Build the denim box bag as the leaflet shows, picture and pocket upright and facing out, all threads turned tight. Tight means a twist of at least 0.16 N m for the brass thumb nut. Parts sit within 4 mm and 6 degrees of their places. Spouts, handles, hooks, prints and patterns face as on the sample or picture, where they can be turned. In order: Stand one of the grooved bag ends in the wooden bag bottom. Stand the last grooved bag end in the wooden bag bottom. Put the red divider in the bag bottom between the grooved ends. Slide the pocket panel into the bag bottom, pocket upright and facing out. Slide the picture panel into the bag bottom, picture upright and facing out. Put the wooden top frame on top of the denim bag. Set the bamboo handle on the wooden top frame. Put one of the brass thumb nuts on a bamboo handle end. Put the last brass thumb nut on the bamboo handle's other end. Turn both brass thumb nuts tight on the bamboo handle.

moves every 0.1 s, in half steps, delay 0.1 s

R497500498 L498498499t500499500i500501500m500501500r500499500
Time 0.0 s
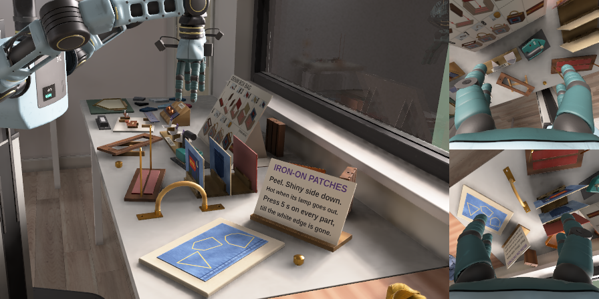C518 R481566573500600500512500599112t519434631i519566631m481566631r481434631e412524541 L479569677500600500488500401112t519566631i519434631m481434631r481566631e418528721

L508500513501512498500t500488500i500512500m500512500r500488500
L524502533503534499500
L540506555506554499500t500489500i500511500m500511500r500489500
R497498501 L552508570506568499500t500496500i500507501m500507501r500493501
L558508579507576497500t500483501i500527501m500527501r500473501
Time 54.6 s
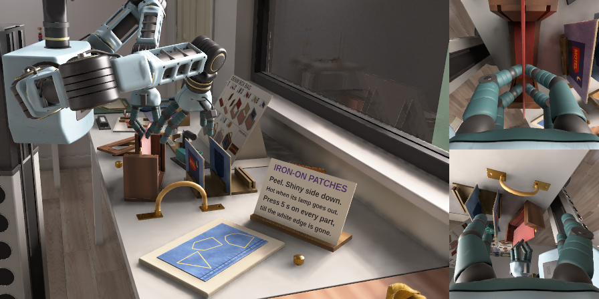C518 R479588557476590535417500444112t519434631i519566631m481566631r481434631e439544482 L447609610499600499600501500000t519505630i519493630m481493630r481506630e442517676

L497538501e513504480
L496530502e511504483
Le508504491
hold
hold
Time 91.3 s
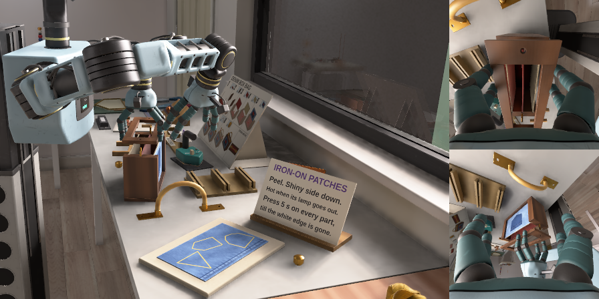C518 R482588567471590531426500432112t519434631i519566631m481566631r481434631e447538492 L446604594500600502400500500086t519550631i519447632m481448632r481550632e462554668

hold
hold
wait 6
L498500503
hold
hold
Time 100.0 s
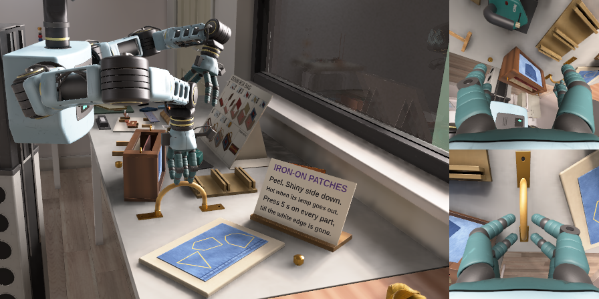C518 R476625566500600500535500406020t519481630i519517629m481517629r481483629e453547496 L481588652472591469575500433112t519566631i519434631m481434631r481566631e433553709

R498508499t500497502i500504502m500503502r500497502
Rt500502501i500499502m500499502r500501502
Rt500502501i500500502m500504502r500501502
Rt500505500r500503501
Rt500505500i500496500r500505500
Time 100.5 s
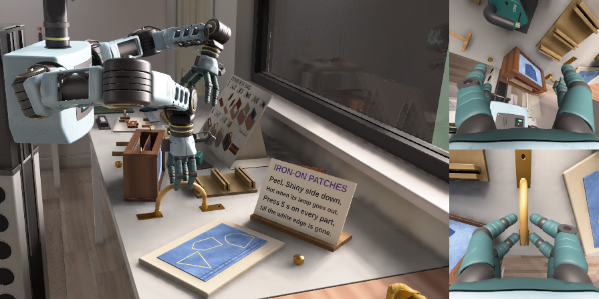C518 R476626566500600500535500406016t519484631i519516631m481516631r481485631e454547497 L481588652472591469575500433112t519566631i519434631m481434631r481566631e433553709

Rt500505500i500496500r500506500
Rt500505500i500496500r500506500
Rt500501500i500497499m500496499r500503499
Rt500505497i500489495m500489496r500509495
Rt500510495i500481491m500482493r500516492
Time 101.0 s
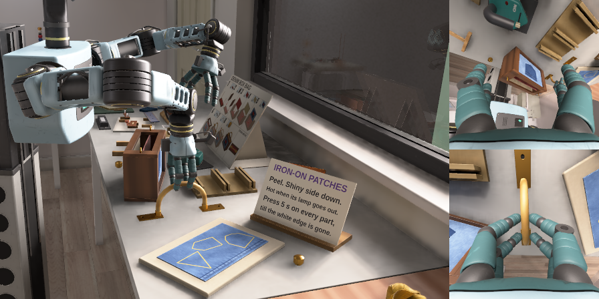C518 R476626566500600500535500406010t519488631i519514631m481517631r481490632e454547497 L481588652472591469575500433112t519566631i519434631m481434631r481566631e433553709

Rt500512494i500480490m500481492r500518490
R498496499i500481491m500483493r500517491
R497480501
R498464499
R498448499
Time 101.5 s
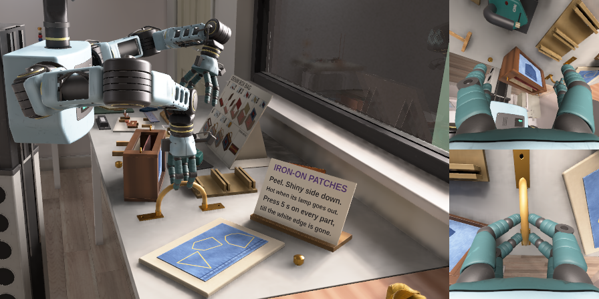C518 R476625566500600500535500406008t519489630i519513630m481514630r481491630e453546496 L481588652472591469575500433112t519566631i519434631m481434631r481566631e433553709

R498440499
R497440501
R498444499
R498460499
hold
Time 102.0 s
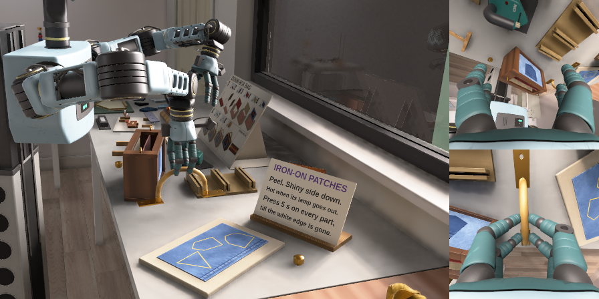C518 R476614566500600500535500406008t519489630i519513630m481514630r481491630e451543495 L481588652472591469575500433112t519566631i519434631m481434631r481566631e433553709

hold
hold
hold
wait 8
R497472501500512500500
R497444501500526500500
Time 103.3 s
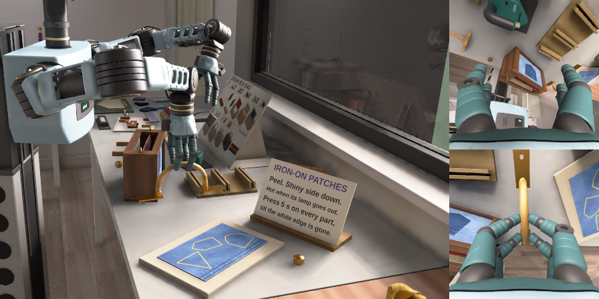C518 R476613566500600500535500406008t519489630i519513630m481514630r481491630e451542495 L481588652472591469575500433112t519566631i519434631m481434631r481566631e433553709

R497408501500542500500e483458501
R496386502500554500500e480448506
R491374511500566500500e480440513
R484372521500574500500e482438524
R475382534500578500500
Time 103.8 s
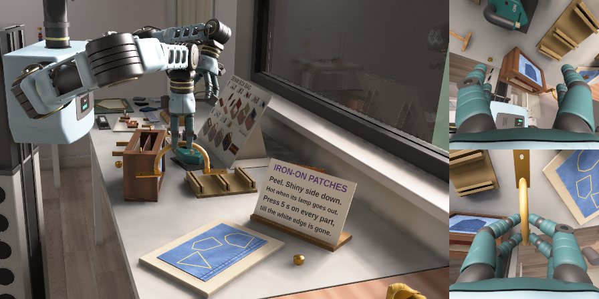C518 R476593567500600500502500400008t519489630i519513630m481514630r481491630e447532496 L481588652472591469575500433112t519566631i519434631m481434631r481566631e433553709

R467394547499580502500
R458412561499580502500
R450426572499582502500
R442444584500582500500
R434456593500582500500e487438582
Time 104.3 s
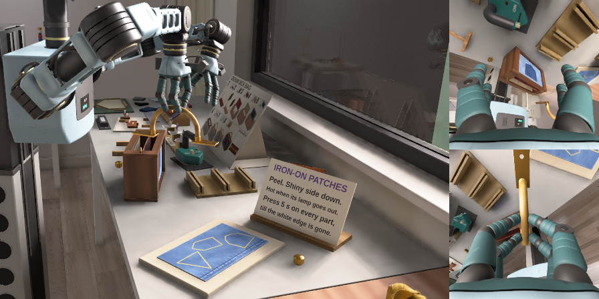C518 R469574578500600499449499414008t519489630i519513630m481514630r481491630e445520507 L481588652472591469575500433112t519566631i519434631m481434631r481566631e433553709

R430468600500582500500e481440591
R426476605500582500500e477444597
R429490604502582501500e477452597
R433504599502582501500e474460595
R441534586502582501500
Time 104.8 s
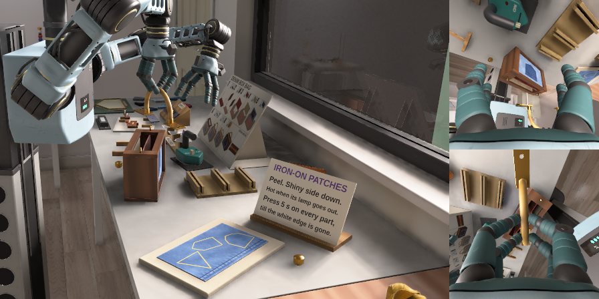C518 R455569598499600499411499455008t519489630i519513630m481514630r481491630e441509525 L481588652472591469575500433112t519566631i519434631m481434631r481566631e433553709

R452562569502578501500
R466580545502566501500
R480580523502550501500
R490562508
R497538501503514499500
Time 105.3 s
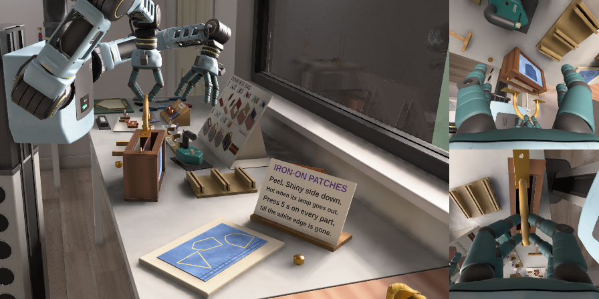C518 R448580610499600499400498497008t519489630i519513630m481514630r481491630e438507536 L481588652472591469575500433112t519566631i519434631m481434631r481566631e433553708

hold
hold
hold
hold
hold
hold
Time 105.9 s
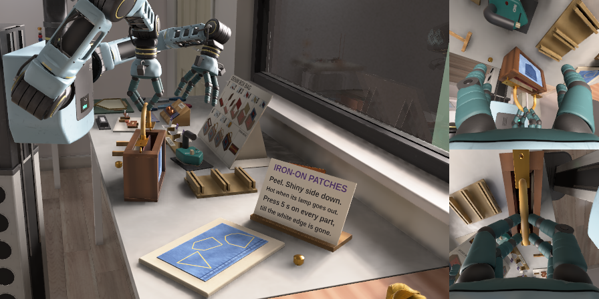C518 R448585610499600500400499503008t519489630i519513630m481514630r481491630e439507537 L481588652472591469575500433112t519566631i519434631m481434631r481566631e433553709

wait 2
R495502497i500480490r500516492
R495506497
R496510495
R498512496
R498512496
R498512499
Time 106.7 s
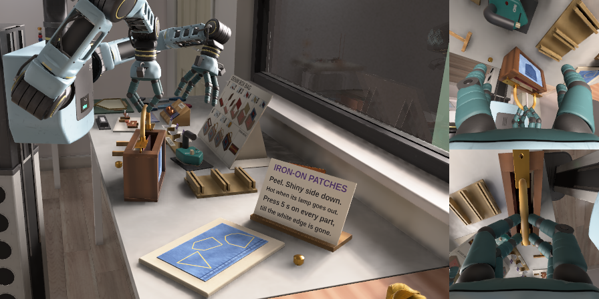C518 R447587610499600500400499503008t519489630i519513630m481514630r481491630e439507537 L481588652472591469575500433112t519566631i519434631m481434631r481566631e433553709

hold
hold
R497500498
hold
hold
hold
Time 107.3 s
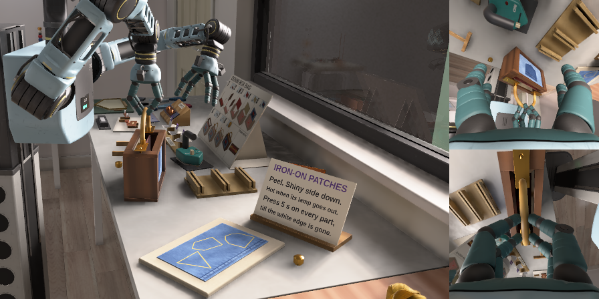C518 R447588610499600500400499503008t519489630i519513630m481514630r481491630e439508538 L481588652472591469575500433112t519566631i519434631m481434631r481566631e433553709

hold
R497502498500502500500
R497508498
R497512498
R498514496
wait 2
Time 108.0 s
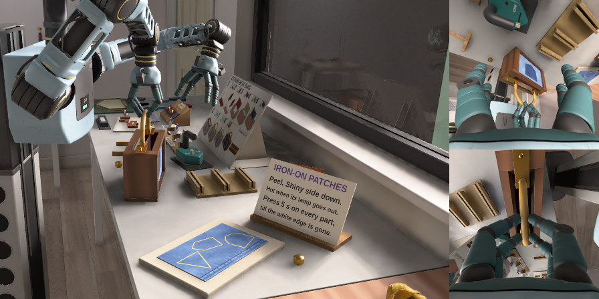C518 R447590610499600500400499504008t519489630i519513630m481514630r481491630e440508538 L481588652472591469575500433112t519566631i519434631m481434631r481566631e433553709

hold
R498502499
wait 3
Rt500505498i500490496m500491497r500508497
Rt500500501i500501500m500499500r500499500
Rt500498500i500502500m500502500r500498500
Rt500496500i500504500m500504500r500496500
Rt500493500i500507500m500507500r500491500
Rt500492500i500507500m500507500r500491500
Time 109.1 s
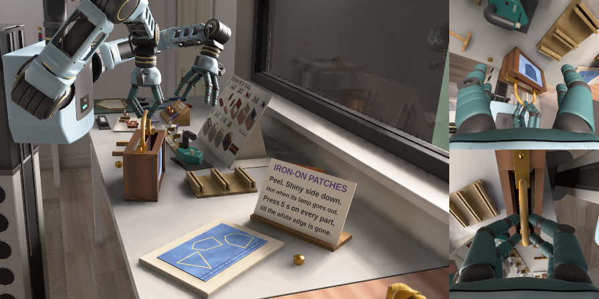C518 R447591610499600500400499504014t519486631i519516631m481517631r481487631e440508539 L481588652472591469575500433112t519566631i519434631m481434631r481566631e433553709

Rt500495500i500504500m500503500
Rt500498500r500497500
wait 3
R497498498
R497482498
R498456496
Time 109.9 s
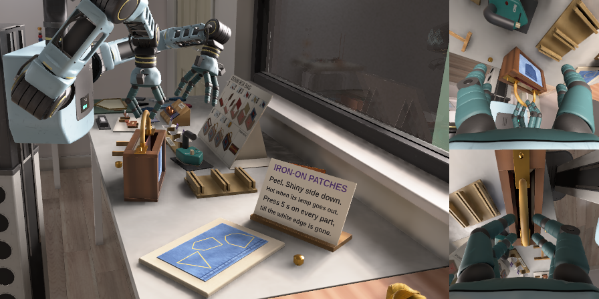C518 R447591610499600500400499504025t519479631i519521631m481521631r481479631e440508538 L481588652472591469575500433112t519566631i519434631m481434631r481566631e433553709

R509442482500488500500t500494500i500505500m500505500r500494500
R530446455500466500500
R552466429500444500500r500495500
R569492406500430500500e530532410
R576510395500420500500e531542405
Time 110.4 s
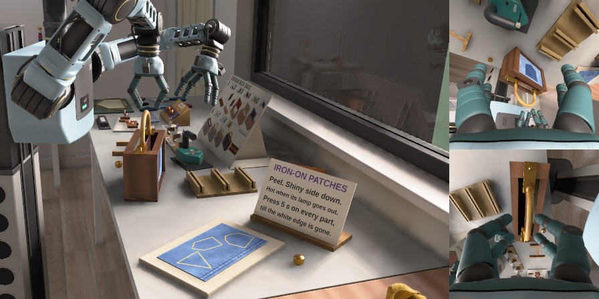C518 R452582603499600500401499485035t519474631i519525631m481526631r481474631e442510527 L481588652472591468575500433112t519566631i519434631m481434631r481566631e433553709

R580522390500416500500
R581526388498414499500
R581528388498414499500
R581526388499414497500
R580526385499412497500
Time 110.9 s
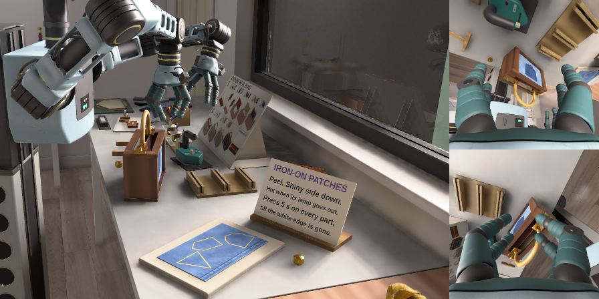C518 R469586582498600500425499434036t519473631i519526631m481526631r481474631e446521508 L481588652472591469575500433112t519566631i519434631m481434631r481566631e433553709

R580528385499412497500e496556426
R580528385498412499500
R581528388499414497500
R581526388499414497500
R582526386499414497500
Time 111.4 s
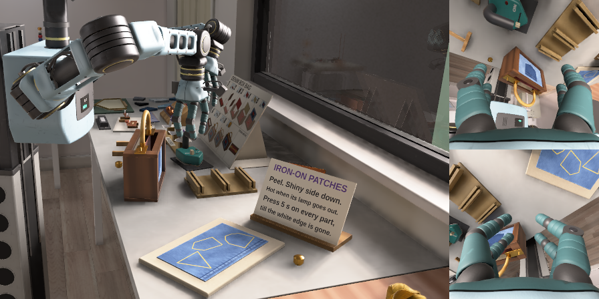C518 R484591562499600500470500405036t519473631i519526631m481526631r481474631e445530496 L481588652472591469575500433112t519566631i519434631m481434631r481566631e433553709

R582526386498412499500
R582528386498412499500e496538473
R582528386499412497500e497534479
R581528388499414497500e502530487
R581526388499414497500
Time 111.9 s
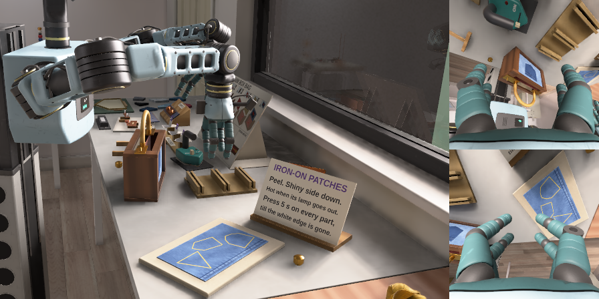C518 R502596538499600500535501406036t519473631i519526631m481526631r481474631e444540488 L481588651472591469575500433112t519566631i519434631m481434631r481566631e433553709

R581526388499414497500
R582526389499412497500
R581524391499414497500
R577524397498418499500
R559518417498436499500
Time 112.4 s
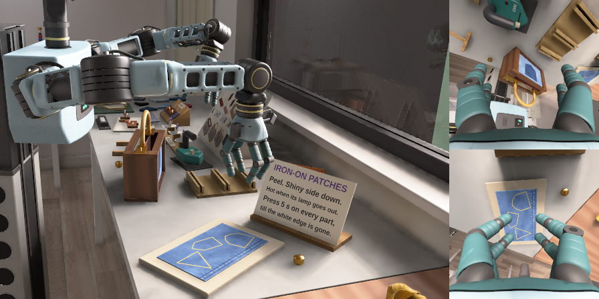C518 R519601516499600501581501441036t519473631i519526631m481526631r481474631e448546489 L481588651472591469575500433112t519566631i519434631m481434631r481566631e433553709

R537512448497458498500
R516504475498480496500
hold
hold
hold
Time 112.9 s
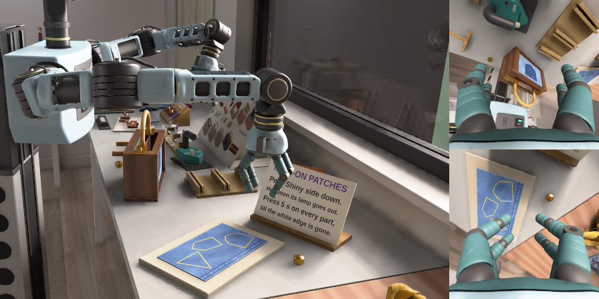C518 R525604507500600500592500462036t519473631i519526631m481526631r481474631e450548491 L481588651472591469575500433112t519566631i519434631m481434631r481566631e433553709

hold
hold
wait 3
R499498502 B504499500
B513494500
B526489500
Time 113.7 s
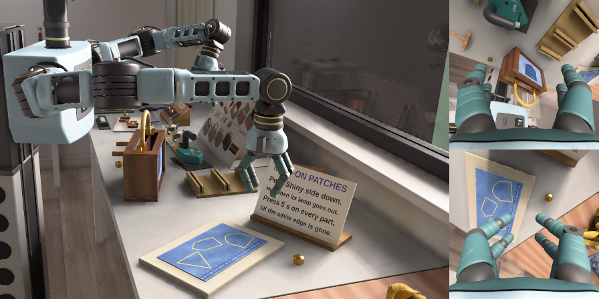C518 R525603507500600500592500462036t519473631i519526631m481526631r481474631e450548491 L482587651472591469575500433112t519566631i519434631m481434631r481566631e434553709

R505506496 B536485501
L509502494 B538484501
B533486500
B523491500
B510496500
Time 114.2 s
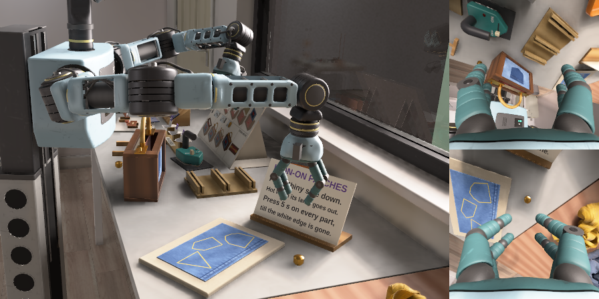C518 R546605499499600500592501462036t519473631i519526631m481526631r481474631e470548483 L502588643471591469575501433112t519566631i519434631m481434631r481566631e453553701

hold
hold
hold
hold
hold
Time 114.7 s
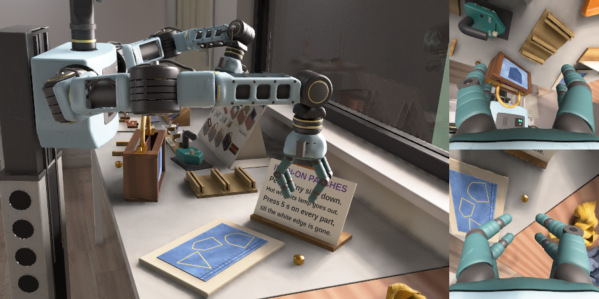C518 R545603500500600500592500462036t519473631i519526631m481526631r481474631e470548484 L501587644472591469575500434112t519566631i519434631m481434631r481566631e453553701

hold
hold
hold
hold
hold
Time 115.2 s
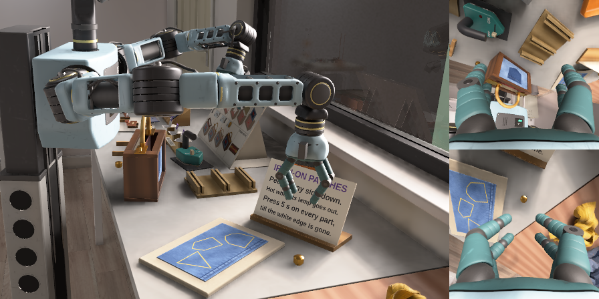C518 R545603500500600500592500462036t519473631i519526631m481526631r481474631e470548483 L501588644472591469575500434112t519566631i519434631m481434631r481566631e453553701

R498522499
R496546499
R494576498
R495594497
R495608497
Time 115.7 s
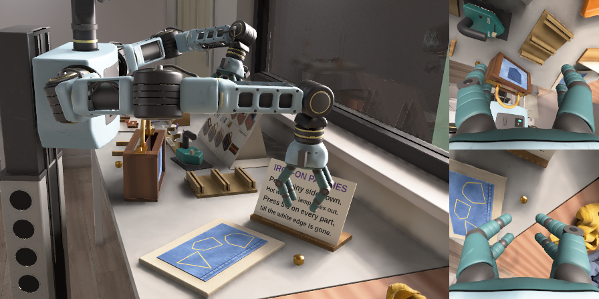C518 R545609500500600500592500462036t519473631i519526631m481526631r481474631e470550483 L501588644472591469575500434112t519566631i519434631m481434631r481566631e453553701

R495610497
R494600498
R496582499
R496554499
hold
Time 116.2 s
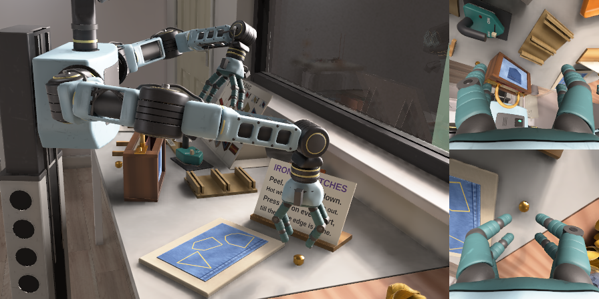C518 R545631499500600500592500462036t519473631i519526631m481526631r481474631e472559483 L501588644472591469575500434112t519566631i519434631m481434631r481566631e453553701

hold
hold
hold
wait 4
R497520501t500503499i500495499m500495499r500505499
R499542502t500513496i500481494m500481494r500520494
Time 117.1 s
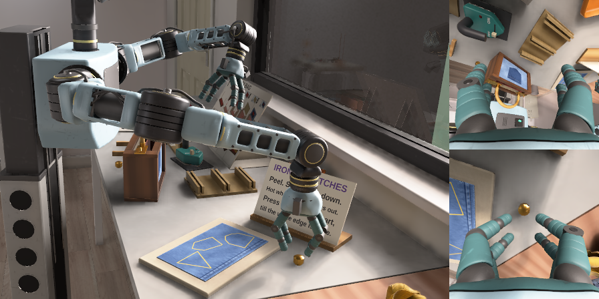C518 R545634499500600500592500462036t519473631i519526631m481526631r481474631e472560483 L501588644472591469575500434112t519566631i519434631m481434631r481566631e453553701

R499558502t500505499i500492498m500492498r500509498
R499558502t500514496i500479492m500479492r500522492
R498540499t500494503i500509503m500509503r500491503
R497522501
Rt500498503i500510505m500506505r500493505
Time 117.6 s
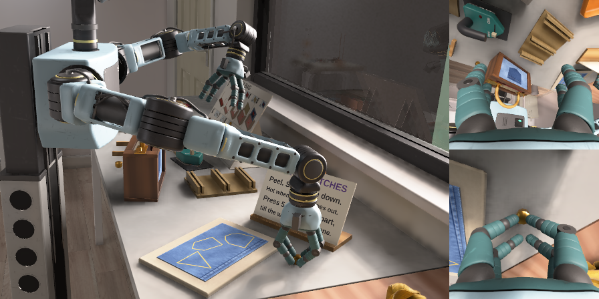C518 R545642499500600500592500462013t519483629i519512627m481513628r481488628e473564485 L501588644472591469575500433112t519566631i519434631m481434631r481566631e453553701

Rt500504499i500498501m500495499r500506499
Rt500507498i500491498m500490497r500511497
Rt500506498i500488497m500490497r500511496
R496494499t500506498i500488496m500492497r500508497
R497480501t500507498i500487496m500494498r500507498
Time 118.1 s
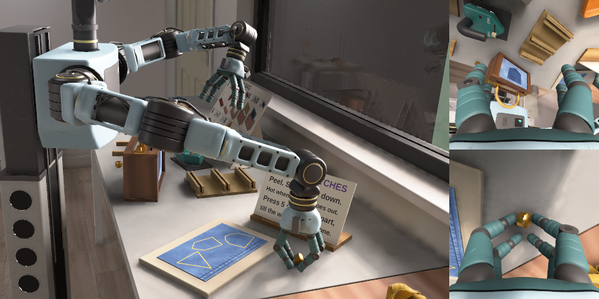C518 R545644499500600500592500462020t519481630i519518630m481510628r481491628e473565485 L501588644472591469575500434112t519566631i519434631m481434631r481566631e453553701

R497464501t500509497i500486495m500494498r500506498
R497448501t500510497i500484494m500494498r500506498e499474497 Le504502498
R497440501t500509497i500486495m500493497r500507497
R497440501t500510497i500485494m500492497r500508497
R497444501t500511496i500484493m500491496r500509496
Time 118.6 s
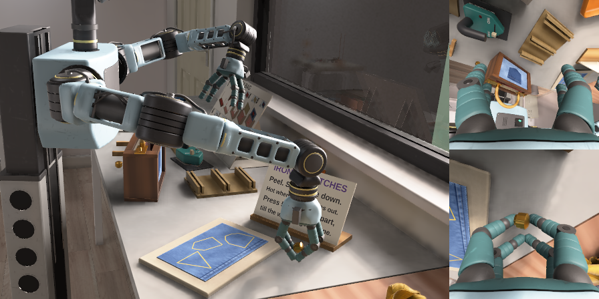C518 R545636499500600500592500462014t519484630i519514630m481507627r481495627e472560483 L501588644472591469575500434112t519566631i519434631m481434631r481566631e453553701

R498460499t500512496i500482492m500489495r500510495
Ri500480491m500488494r500512494
Rt500513495i500479490m500487493r500513493
R497496501i500478490m500486493r500514493
Rt500512495i500480491m500488494r500511494
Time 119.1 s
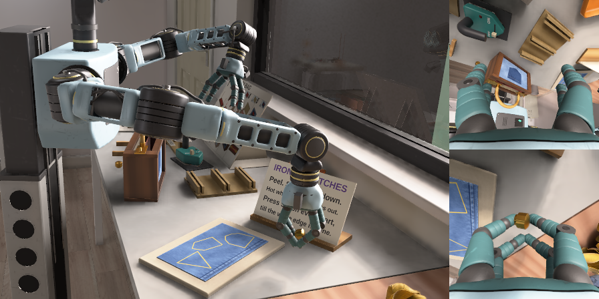C518 R545630499500600500592500462013t519484630i519514630m481507627r481495627e471558483 L501588644472591469575500434112t519566631i519434631m481434631r481566631e453553701

Rt500511496i500482492m500490495r500510495
Rt500509497i500484493m500492496r500508496
Ri500485494m500493497r500507497
Rt500508497i500486494r500506497
Rt500508498i500487495m500494498r500505498
Rt500507498m500495498
Ri500488495r500504498
Rt500506498i500489496m500497498r500503498
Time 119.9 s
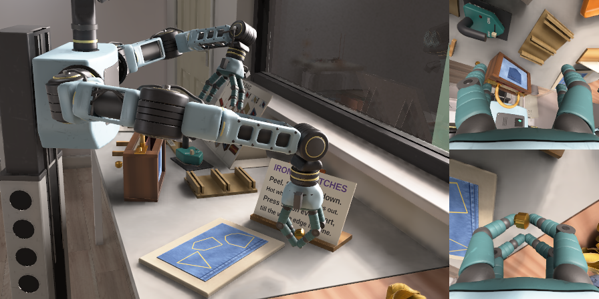C518 R545630499500600500592500462014t519484630i519514630m481507628r481494628e471558483 L501588644472591469575500434112t519566631i519434631m481434631r481566631e453553701

Rt500505499i500491497m500498499r500502499
R496498499500504500500t500504499i500492498m500499500r500501500
R491502496502524501500m500499500
R486506493502550501500t500504499i500493498m500499500r500499500
R479510491503568502500t500503499i500494497m500501500r500499500
R476510489502578504500t500502500i500496498m500502501r500498501
R475510486502582504500t500501500m500503501r500497501
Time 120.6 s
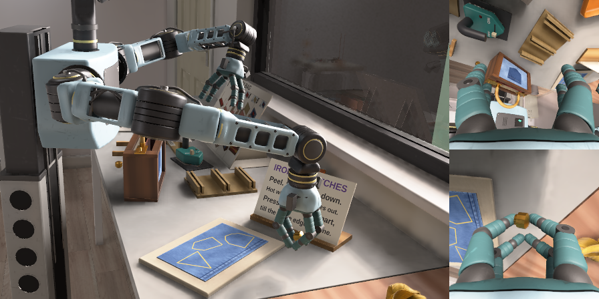C518 R543631498499600501579501439015t519483631i519514631m481508628r481493628e470558482 L501588644472591469575500434112t519566631i519434631m481434631r481566631e453553701

R474512488503582502500t500502500m500502501r500498501
R474512488503582502500i500496499e487500484
R476512489503582502500i500497499m500501500e485496486
R477510487504582501500t500502499m500502500r500499500
R476510489504582501500t500501499i500498499r500498500
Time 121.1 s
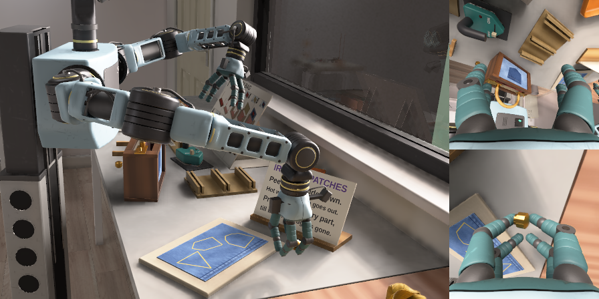C518 R538634496499600504534504406016t519483631i519515630m481511629r481491629e467558478 L501588644472591469575500434112t519566631i519434631m481434631r481566631e453553701

R476510489504584501500i500499500m500503501r500497501
R474512488504584501500t500503499i500496499m500499500r500501500
R474512488504584501500t500506498i500491497m500494498r500506498
R476512489506582499500t500510497i500485494m500488495r500512495
R476516489504578498500i500484493m500488495
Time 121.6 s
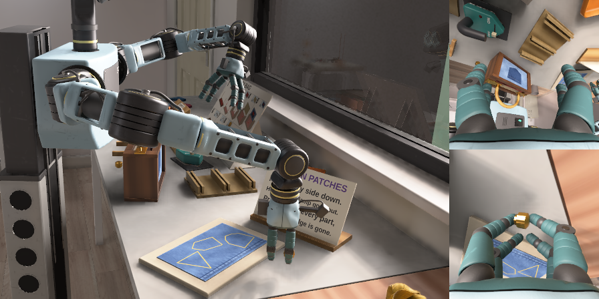C518 R534637493502600507472507404015t519484630i519514631m481508628r481494628e461558472 L501588644472591469575500434112t519566631i519434631m481434631r481566631e453554701

R478522490503570499500i500486494m500493497r500507497
R483530493503550499500t500506498i500490496m500497499r500503499e490500493
R491534496t500504499i500492497m500500501r500500501e502506501
R496530499500512500500t500502500i500494498m500502501r500498501
R497522501t500502500i500496499
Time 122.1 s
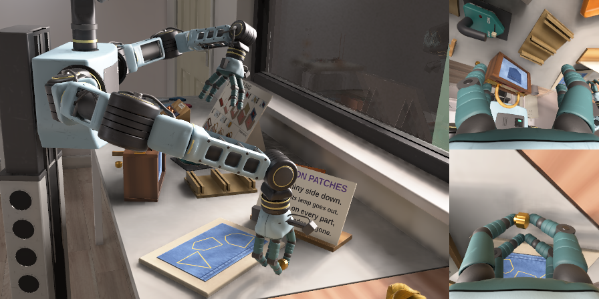C518 R531643492505600507443509419015t519483631i519514630m481508629r481493629e459559471 L501588644472591469575500434112t519566631i519434631m481434631r481566631e453553701

R497512501t500501500i500499500m500500499r500500499
Rt500500499i500501500
Rt500498500i500503500m500502500r500498500
Rt500495499i500505499m500505500r500495500
Rt500489500i500511500m500514502r500485502
